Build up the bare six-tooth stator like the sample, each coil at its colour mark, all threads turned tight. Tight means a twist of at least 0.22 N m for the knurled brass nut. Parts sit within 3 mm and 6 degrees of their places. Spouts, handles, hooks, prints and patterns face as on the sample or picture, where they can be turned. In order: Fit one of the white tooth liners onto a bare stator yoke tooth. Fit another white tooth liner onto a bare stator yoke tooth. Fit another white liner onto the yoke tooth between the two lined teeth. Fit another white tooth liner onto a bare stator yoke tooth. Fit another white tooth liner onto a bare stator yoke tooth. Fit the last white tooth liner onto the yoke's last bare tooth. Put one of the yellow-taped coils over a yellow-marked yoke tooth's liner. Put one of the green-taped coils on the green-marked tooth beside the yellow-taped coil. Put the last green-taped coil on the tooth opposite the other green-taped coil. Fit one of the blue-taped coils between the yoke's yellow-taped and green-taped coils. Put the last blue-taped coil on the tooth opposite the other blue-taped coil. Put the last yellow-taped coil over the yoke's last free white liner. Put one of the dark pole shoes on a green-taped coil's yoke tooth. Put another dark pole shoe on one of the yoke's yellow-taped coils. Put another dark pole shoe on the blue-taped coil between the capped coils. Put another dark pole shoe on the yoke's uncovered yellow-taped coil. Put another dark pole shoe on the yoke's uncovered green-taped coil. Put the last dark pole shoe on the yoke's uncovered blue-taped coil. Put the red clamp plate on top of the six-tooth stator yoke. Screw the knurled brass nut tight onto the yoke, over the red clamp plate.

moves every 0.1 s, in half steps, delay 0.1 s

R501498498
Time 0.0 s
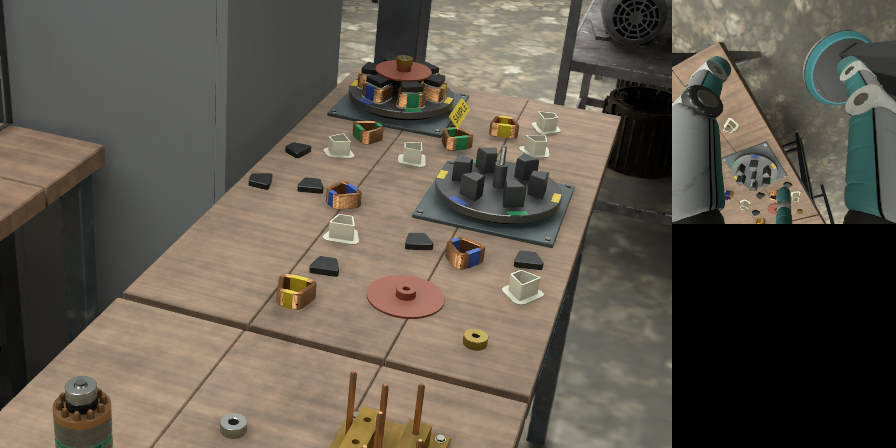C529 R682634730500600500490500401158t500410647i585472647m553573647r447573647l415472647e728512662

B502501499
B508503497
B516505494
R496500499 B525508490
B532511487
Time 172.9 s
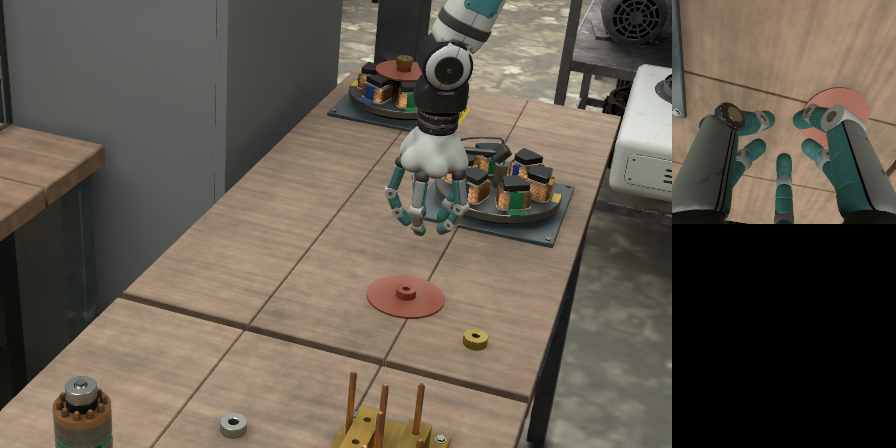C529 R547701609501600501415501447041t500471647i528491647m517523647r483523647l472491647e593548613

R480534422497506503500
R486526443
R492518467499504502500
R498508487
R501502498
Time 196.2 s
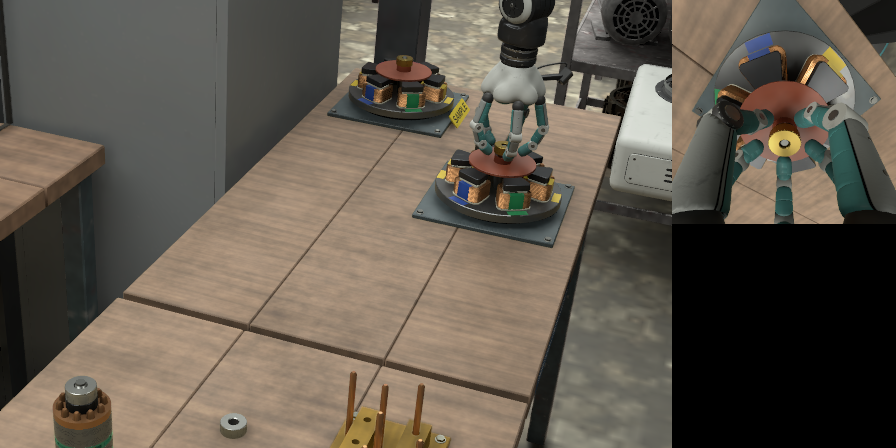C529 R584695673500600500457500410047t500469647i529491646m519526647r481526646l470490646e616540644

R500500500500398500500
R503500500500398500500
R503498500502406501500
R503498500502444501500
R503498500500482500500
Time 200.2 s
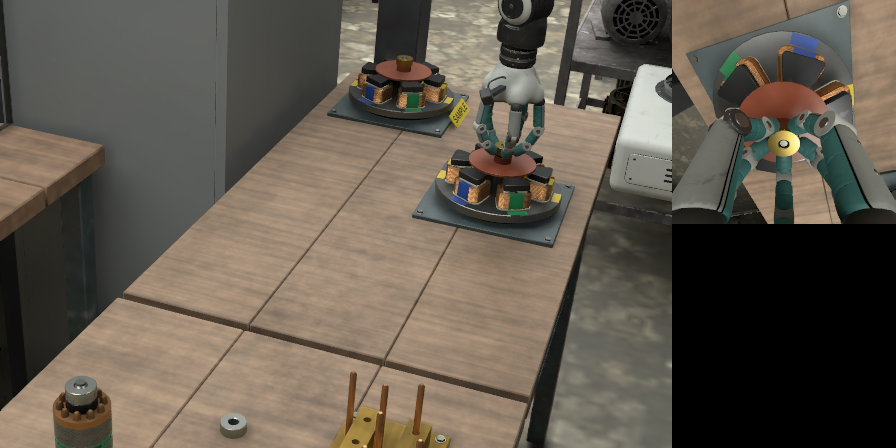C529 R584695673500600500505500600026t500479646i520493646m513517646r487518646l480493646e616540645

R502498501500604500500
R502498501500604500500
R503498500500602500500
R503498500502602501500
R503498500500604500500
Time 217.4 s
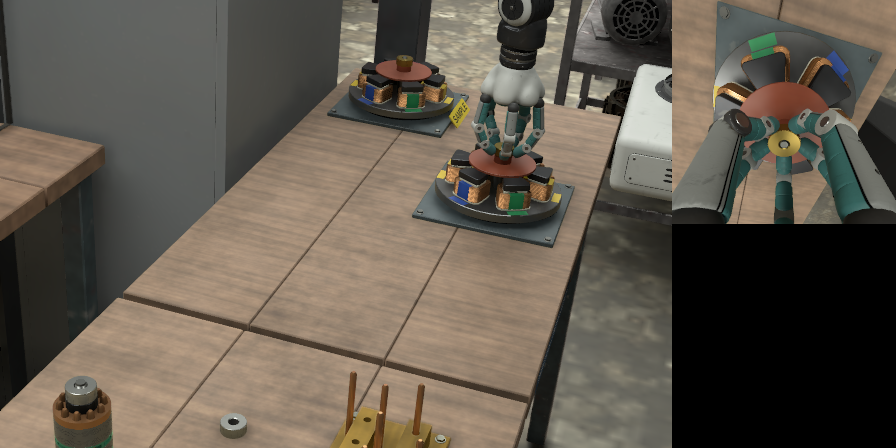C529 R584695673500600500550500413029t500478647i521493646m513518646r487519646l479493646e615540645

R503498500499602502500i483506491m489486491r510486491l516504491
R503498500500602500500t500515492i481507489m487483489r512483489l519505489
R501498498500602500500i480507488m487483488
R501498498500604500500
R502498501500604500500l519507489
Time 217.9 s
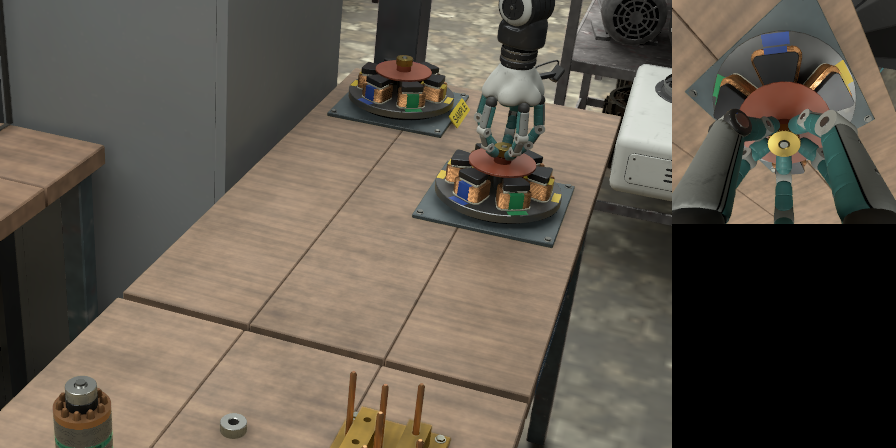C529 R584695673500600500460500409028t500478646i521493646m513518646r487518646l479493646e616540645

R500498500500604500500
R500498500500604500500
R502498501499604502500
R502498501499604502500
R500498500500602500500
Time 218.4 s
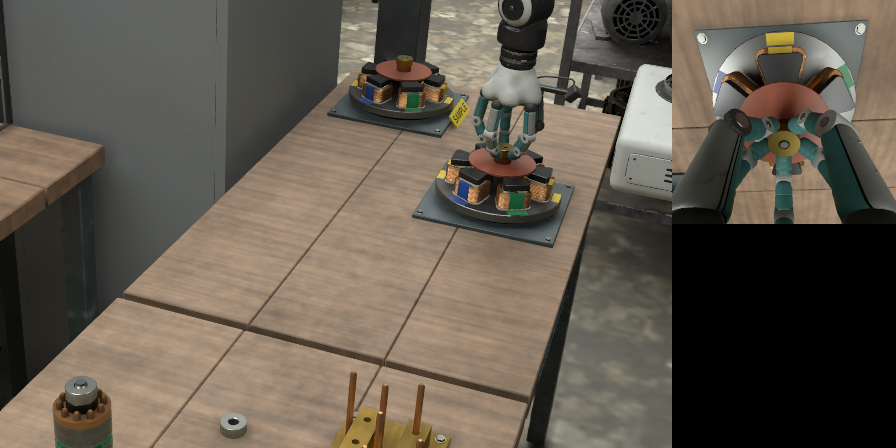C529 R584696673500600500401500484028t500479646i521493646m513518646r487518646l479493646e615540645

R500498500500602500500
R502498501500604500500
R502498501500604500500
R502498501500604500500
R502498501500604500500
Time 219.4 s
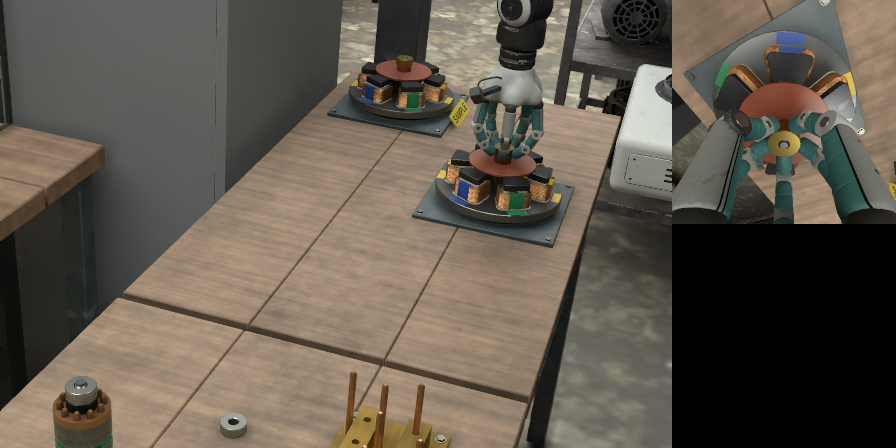C529 R584696673500600500523500597028t500479646i521493646m513518646r487518646l479493646e615540645

R503498503502604501500
R503498500500604500500
R503498500500604500500
R503498500500604500500
R503498500500602500500
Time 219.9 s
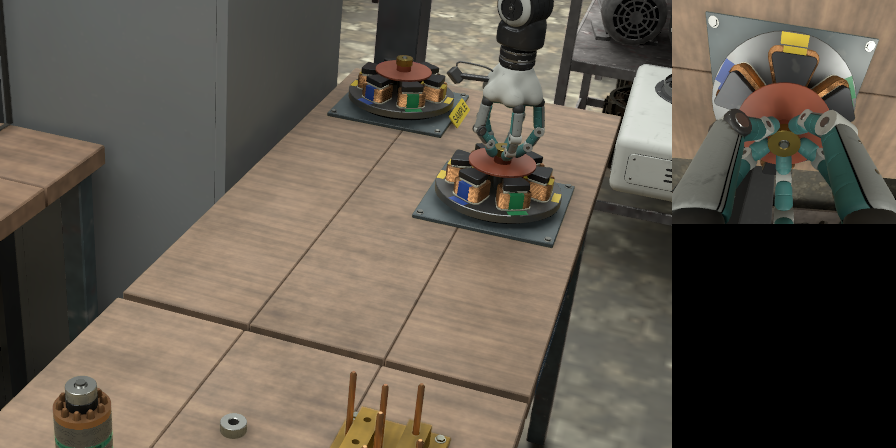C529 R584696673500600500594500534028t500479646i521493646m513518646r486518646l479493646e615540645

R503498500500602500500
R503498500500594500500
R503498500500556500500
R503498500500518500500
Rm488483489r513483488
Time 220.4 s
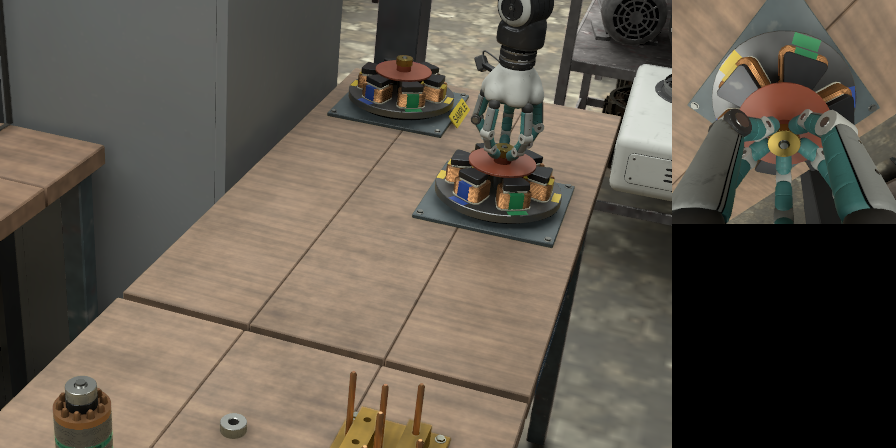C529 R584696673500600500589500454028t500479646i521493646m513518646r486518646l479493646e615540645

hold
Rt500511495i486505493m491488493r510488493l514505493
Rt500503498i496502498m497496498r503496498l504502498
Rt500499500i501500500m500501500r499500500l499500500
R503498500
Rm500501500r500501500
Rt500499500i500500499r500501500l500500499
Rt500497499i503499499m502502499r498503499l497499499
Rt500492499i507498499m505506499r496506499l493498499
Ri508497500m505506500r496506500l492498500
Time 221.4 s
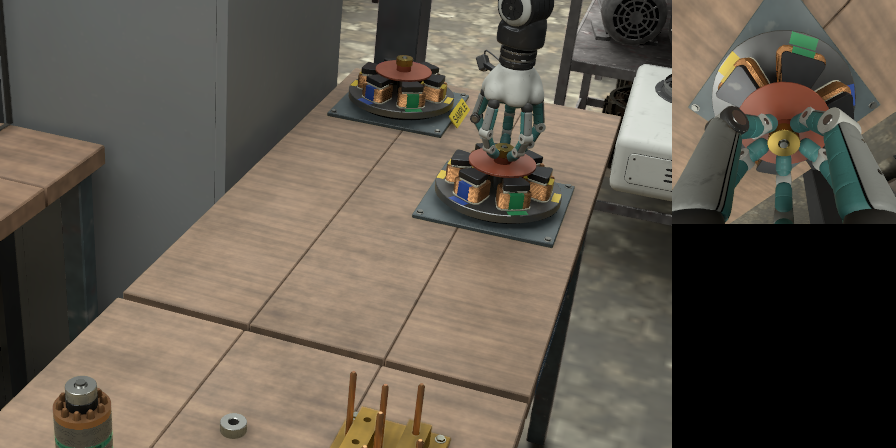C529 R584696673500600500588500453035t500475646i524492646m515521646r484521646l476492646e615540645

Ri505498501m503504501r498504501l495499501
R502498501500490500500t500499501
R502498501500452500500
R500498500500416500500
R501498498500400500500
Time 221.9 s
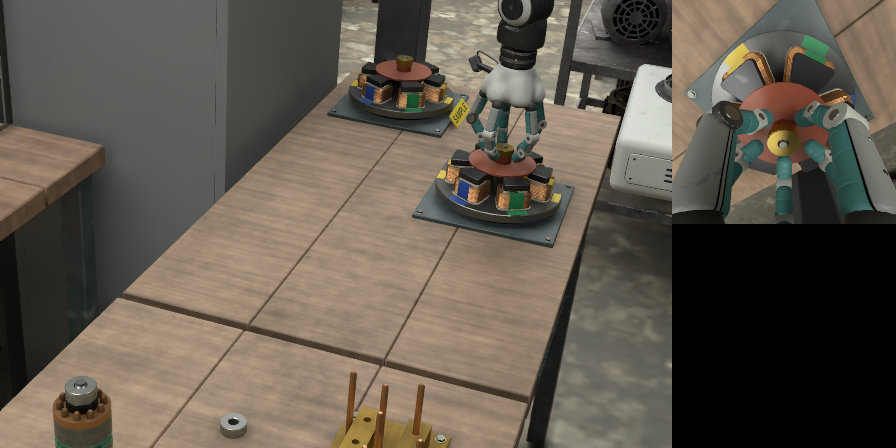C529 R584695673500600500597500476047t500469647i530490647m519526647r482526647l470490646e615540645

R503500500500398500500
R503500500499398502500
R502498501499398502500
R502498501500398500500
R503498500500398500500
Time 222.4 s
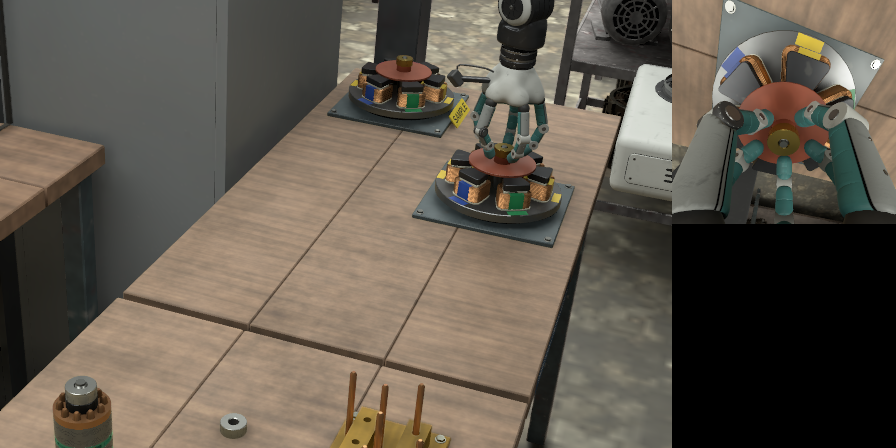C529 R584695673500600500574500567047t500469647i530490647m519526647r482526647l470490647e615540645

R501500498500398500500
R501500498500398500500
R502498501500398500500
R502498501499398502500
R502498501499396502500
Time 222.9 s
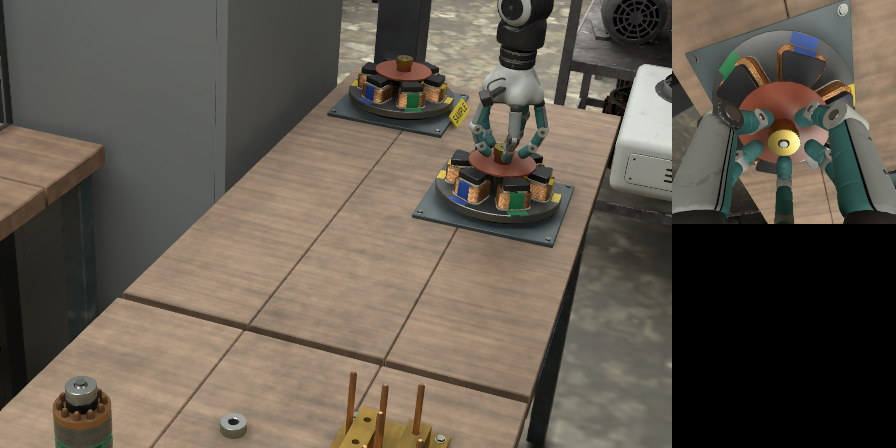C529 R584695673500600500486500599047t500469647i530490647m519526647r482526647l470490647e615540645

R503500500500396500500
R503500500502398501500
R501498498500398500500
R500498500500398500500
R502498501500398500500
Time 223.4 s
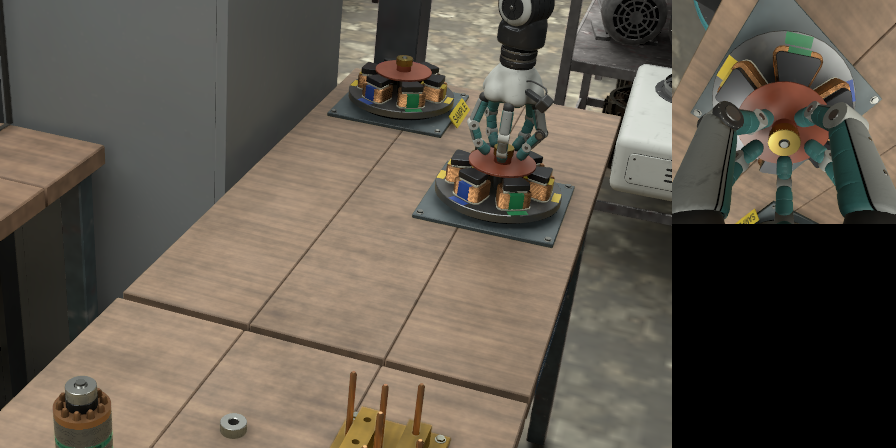C529 R584695673500600500410500544047t500469647i530490647m519526647r482526647l470490647e615540645

R503500500500398500500
R503500500500398500500
R501498498500398500500
R500498500502396501500
R502498501502396501500
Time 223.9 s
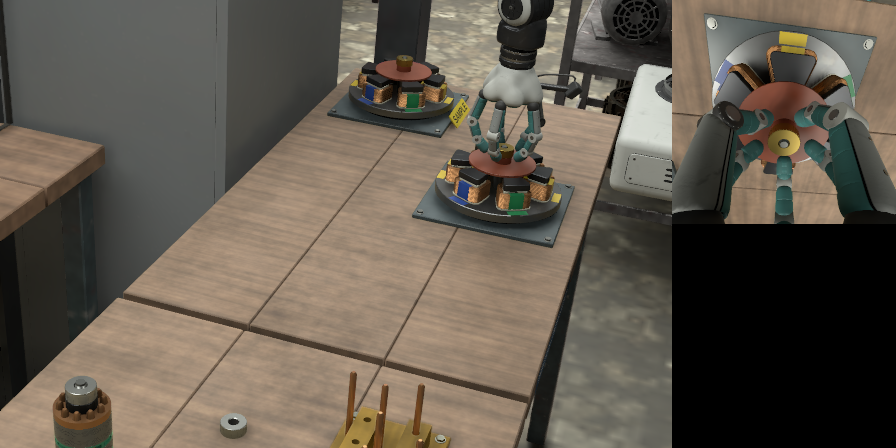C529 R584695673500600500414500450047t500469647i530490647m519526647r482526647l470490647e615540645

R503500500500398500500
R503500500500398500500
R502498501500398500500
R502498501500400500500
R501498498500432500500
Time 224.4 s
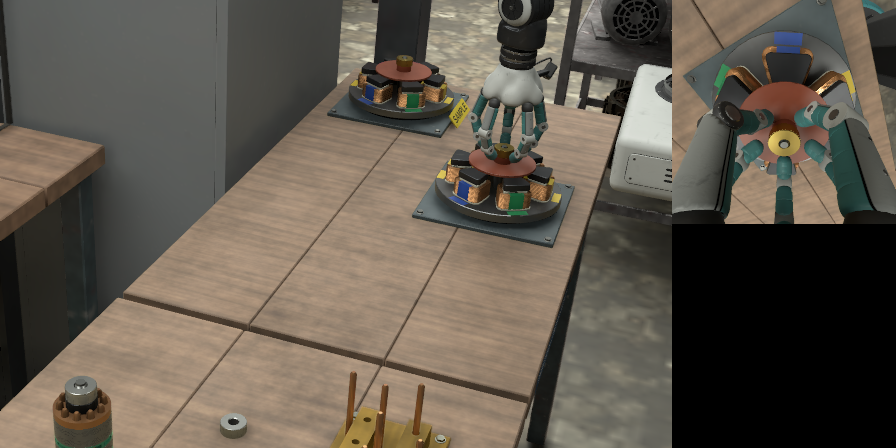C529 R584695673500600500493500400047t500469647i530490647m519526647r482526647l470490647e615540645

hold
hold
R502500501t500502500i499500500m499499500r501499500l501500500
R502500501500500500500t500505500i496502500m497496500r503496500l504501500
Rt500506500i495502500m497496500r503495500l505501500
Rt500506500i495502500m497495500r503495500l505501500
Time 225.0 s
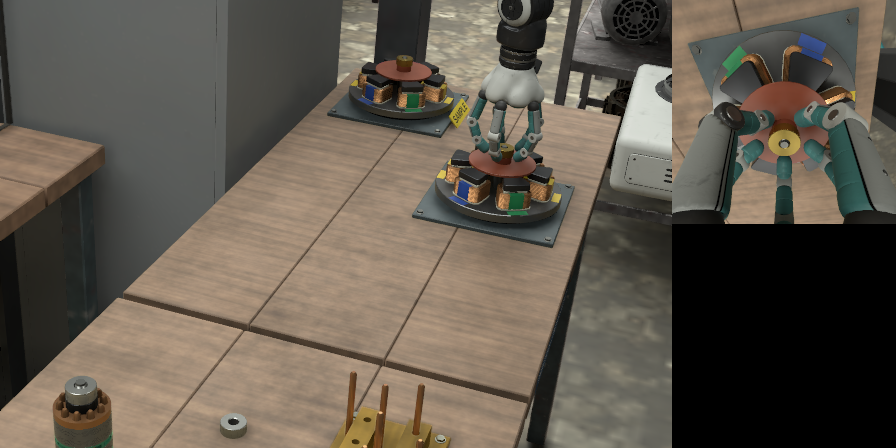C529 R584696673500600500514500401044t500471647i529490647m518525647r482525647l471491647e615540645

Rt500506500i495502500m497495500r503495500l505502500
Rt500506500i495502500m497495500r503495500l505502500
Rt500506500i495502500m497495500r503495500l505502500
Rt500500499i495501500m499499500r502497500l505502500
Ri499500500r501499499l505502500
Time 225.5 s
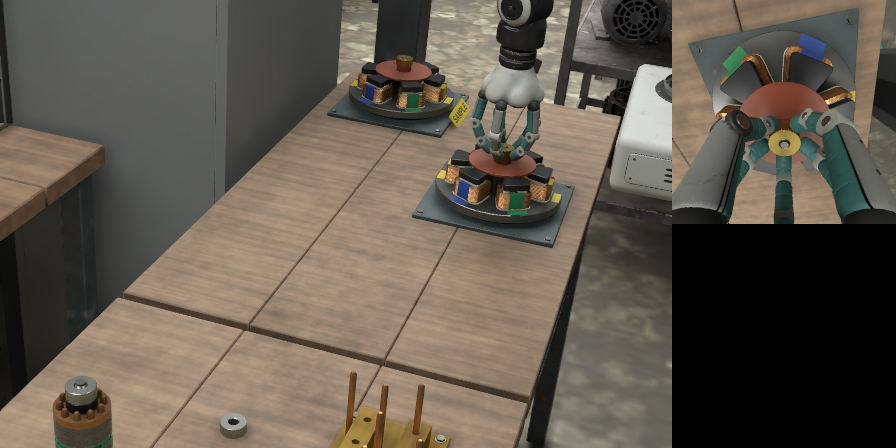C529 R584695673500600500514500401029t500478648i522493647m514519648r486519648l478493647e615540645

Rt500509496i491503496m493491495r507491495l508503496
Rt500518492i480506488m487482488r513482488l518506489
Rt500522489i474508483m483477483r517477483l524508483
R503498500500502500500i474508483m483477483l524508484
R503498500500534500500r517477482l524507484
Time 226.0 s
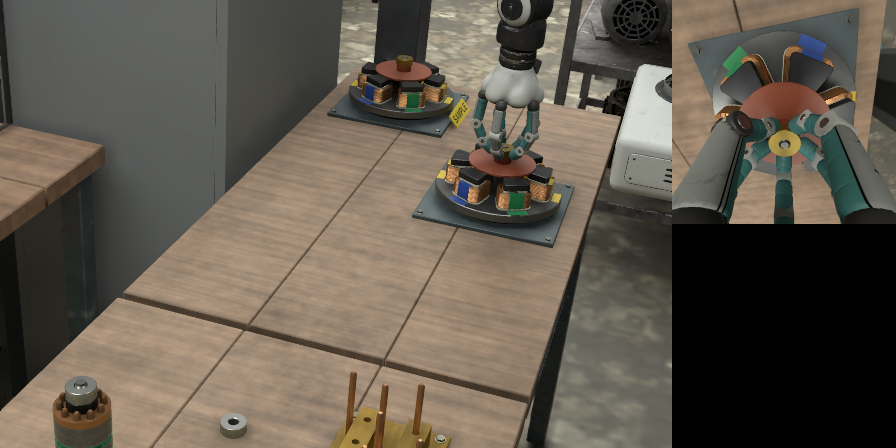C529 R584696673500600500514500401026t500480647i520494646m513518647r487518647l480494646e615540645

R503498500500576500500t500521488i474508483m483476482r517476482l525507484
R503498500500598500500
R503498500500602500500t500523487i472509481m482475480r518474480l527508482
R501498498500600500500
R501498498500600500500
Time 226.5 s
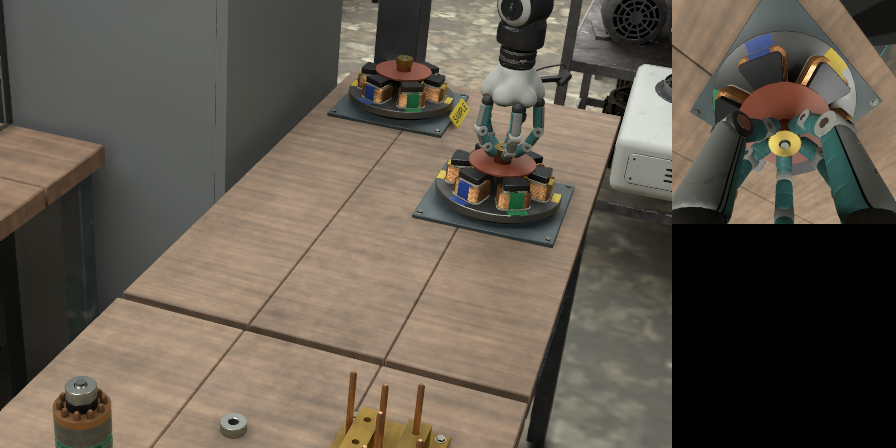C529 R584696673500600500441500419026t500480647i520494646m513518647r488517647l480494646e615540645

R501498498500602500500
R501498498500602500500
R501498498500602500500
R500498500500602500500
R500498500500602500500
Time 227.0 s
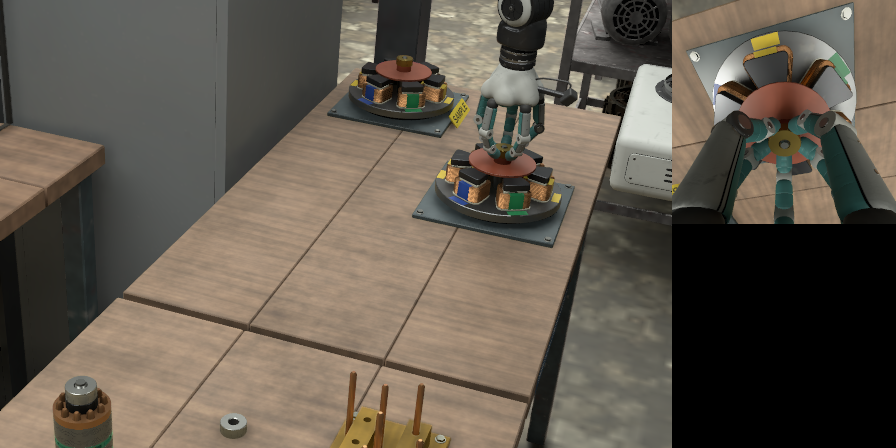C529 R584696673501600500400501502026t500480647i520494646m513517647r488517647l480494646e615540645

R500498500502602501500
R500498500502602501500
R500498500499602502500
R500498500499602502500
R502498501500602500500
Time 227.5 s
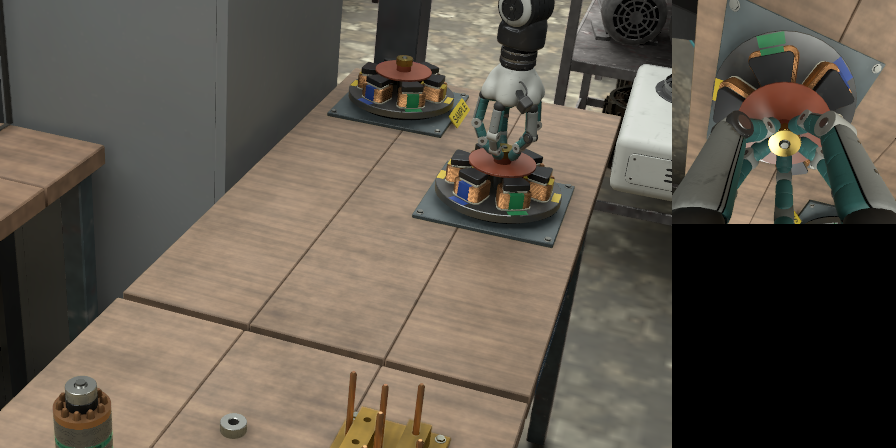C529 R584696673500600499445501584026t500480647i520494646m513517647r488517647l480494646e615540645

R502498501500600500500
R500498500500602500500i472511481l527506482
R499498502500602500500i473513481m479477481r515473481l527504482
R499498502500602500500i473515481m477478481r512472481l528502482
R500498503500592500500
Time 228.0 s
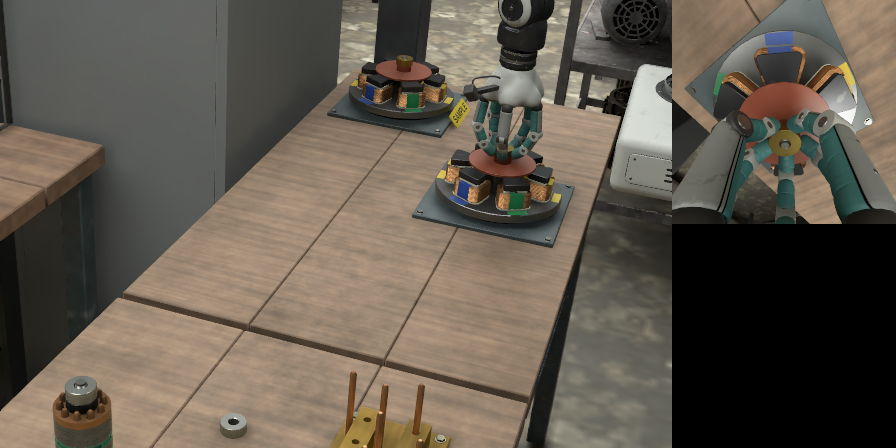C529 R584696673500600499537501593026t500480647i520492646m515516647r490518647l480496646e615540645

R500498503500578500500
R502498501502562501500i473515481m478478481l528502482
R502498501502548501500
R500498503500530500500i474517481m476479481r511471481l528499482
hold
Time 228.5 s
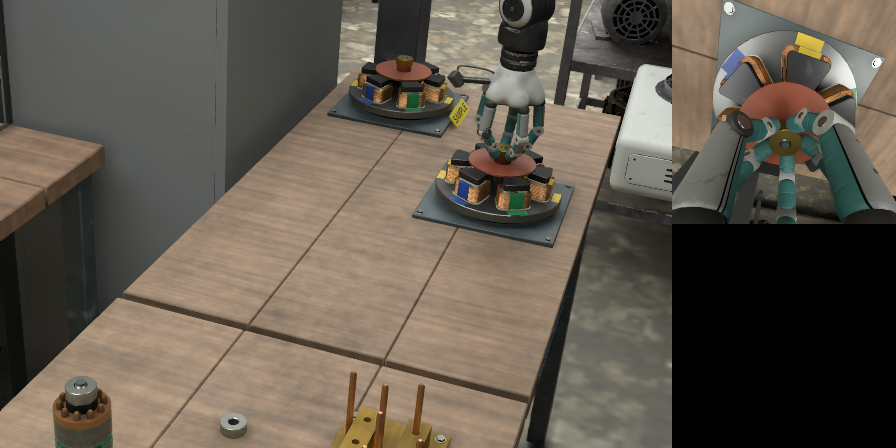C529 R584696673500600500583501556026t500480647i520491646m517515647r491519647l480497646e615540645

Rt501523487i474519480m474481480r509470480l529497482
hold
Rt501520489i477517483m477482484r508473484l526497485
Rt500509496i490507495m490492495r504489495l511500495
Rt500499500i500499500m501500500r501500500l500501500
Rr500501500l499500500
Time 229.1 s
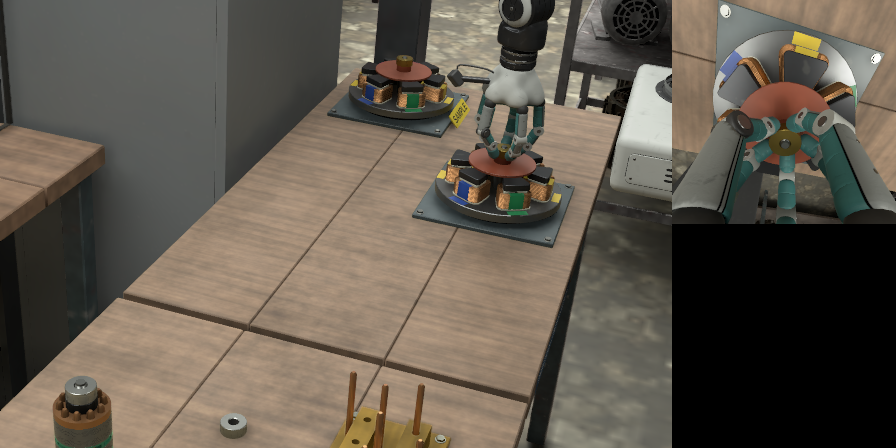C529 R584696673500600500584500554027t500479647i520490647m517515647r491520647l480497646e615540645

Ri501500500m500501500
Rt500500499r499500499l500499499
Rt500499499i502501499m501502499r499501499l499498499
Rt500494499i506500499m502506499r496503499l496496499
Rt500490499i509499500m503509500r492506500l492494500
R503498500t500492499i508500500m501507500r493504500l491494500
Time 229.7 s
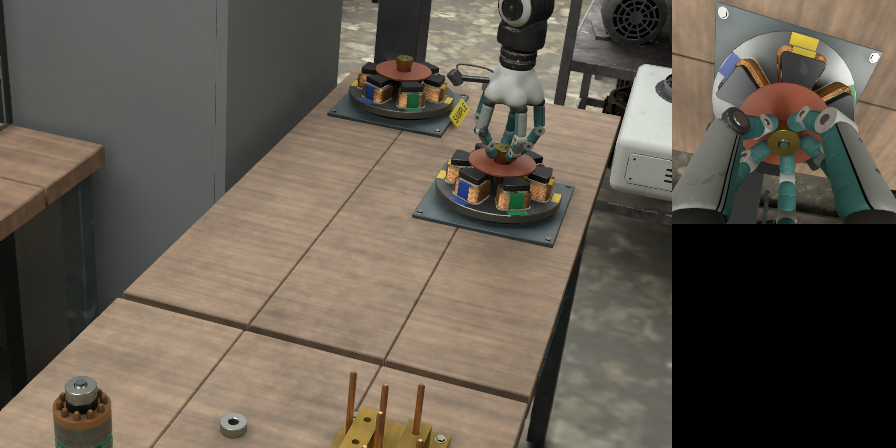C529 R584696673500600500585500553034t500475647i523490646m518518646r489522646l476495646e615540645

Rt500497500l495497501
Ri502501500m499502500r498500500l499499500
Rt500499500i502500500m501503500r498501500l499499500
R503492500t500495500i505499500m503505500r496504500l496498500
R503484500t500494500i506498500m503505500r496505500l495498500
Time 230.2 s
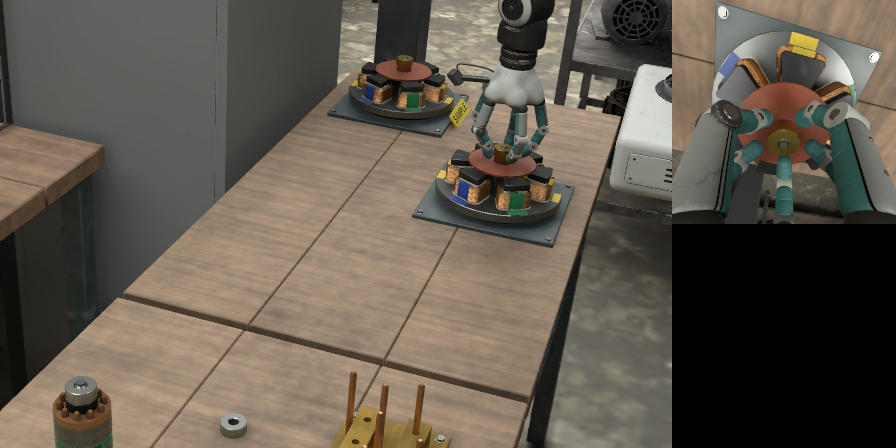C529 R584696673500600500585500553049t500467646i531490646m519526646r481526646l469490646e615540645

R503470500
R501456498m501502500
R500440500
R502428501
R503422500
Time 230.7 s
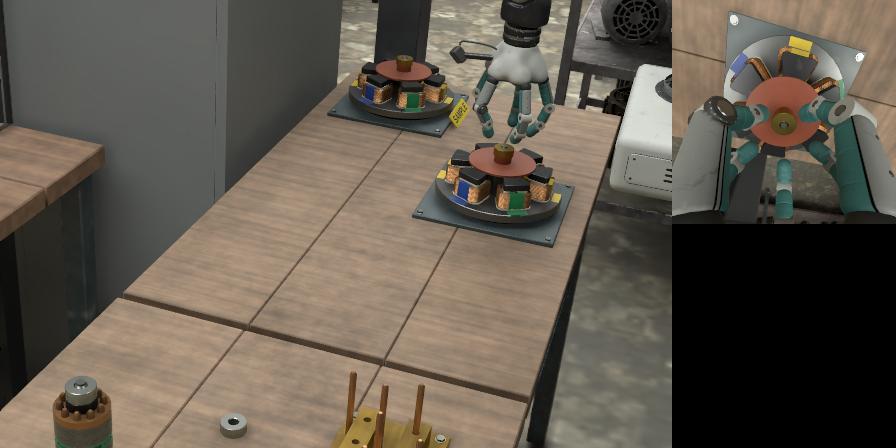C529 R584684673500600500585500553059t500462647i536488646m522530646r478531647l464488646e623536638

R503422500
R502432501
R500448503
R502470501
R502490501
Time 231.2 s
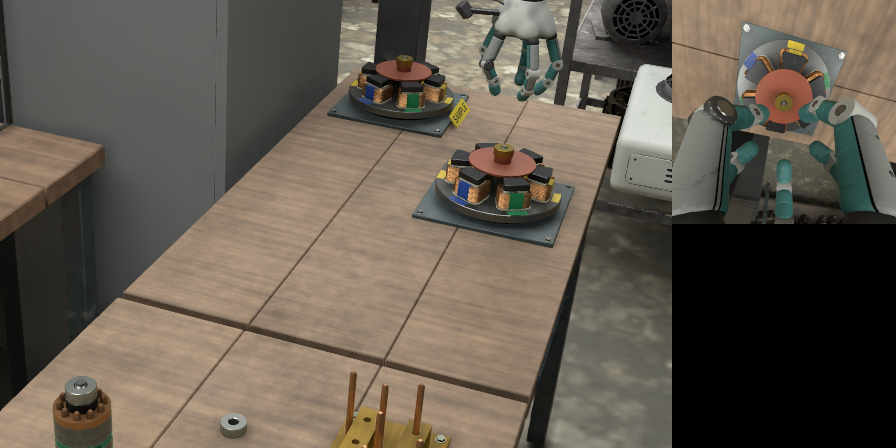C529 R584666673499600500585501553059t500462647i536488646m522530646r478531647l464488646e637532625

R500498500
hold
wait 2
R502500501
R500502503
hold
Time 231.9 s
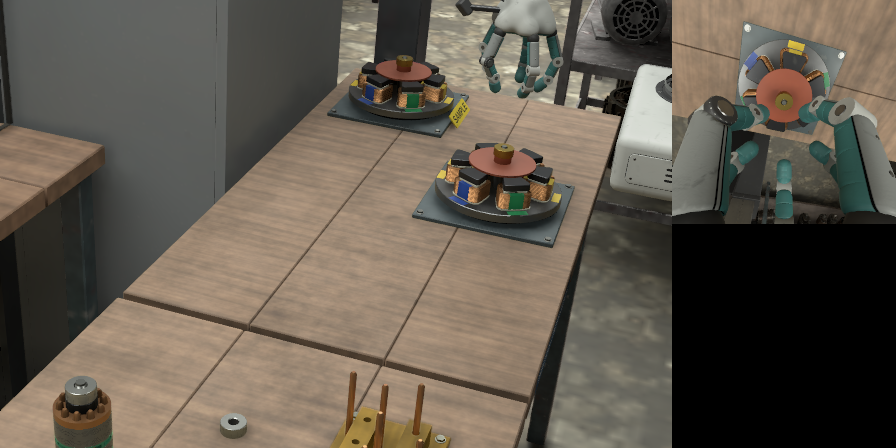C529 R584666673500600500585500553059t500462647i536488646m522530646r478531647l464488646e638531625

hold
hold
hold
hold
hold
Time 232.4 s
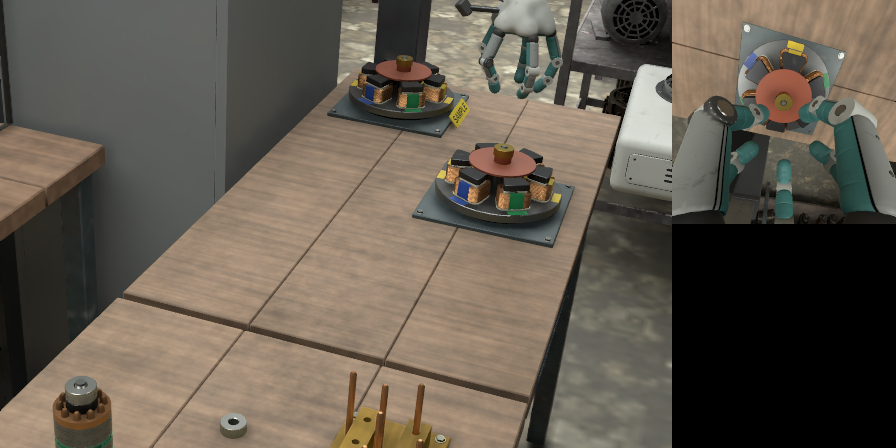C529 R584666674500600500585500553059t500462647i536488646m522530646r478531647l464488646e637532625

hold
hold
hold
hold
hold
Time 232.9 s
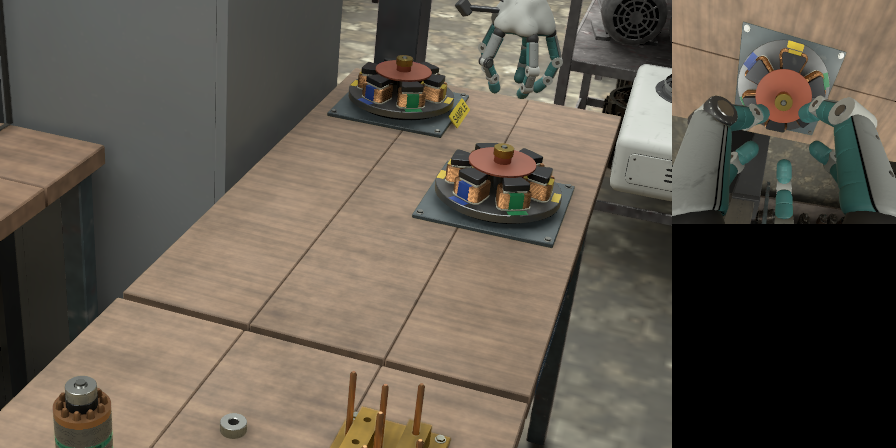C529 R584666674500600500585500553059t500462647i536488646m522530646r478531647l464488646e637532625

done
